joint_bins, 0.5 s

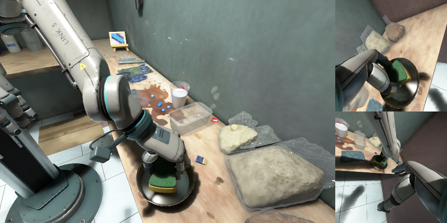R joints 166 3 32 114 -27 -24 36, 492 22 260, 0 0 -100, 91 42 0, 93, tips 15 -10 122, 21 103 119, 4 105 123, -13 105 119, -28 101 98. L joints 118 -3 6 68 -44 -33 81, 713 181 71, -1 0 -100, -90 -44 1, 46, tips 17 -14 123, 21 -76 123, 4 -74 123, -13 -70 120, -28 -70 108. Torso joints 709. Camera 823 6 422, -42 66 -62, 84 54 2

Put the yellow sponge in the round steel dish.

127 128 128 128 128 129 128 255 128 128 128 128 128 128 128 128 128 128 128 128 128 128 128 112 123 122 119 122 136 136 85 128 128 128 128 128 128 128 128 128 128 128 128 128 128 128 129
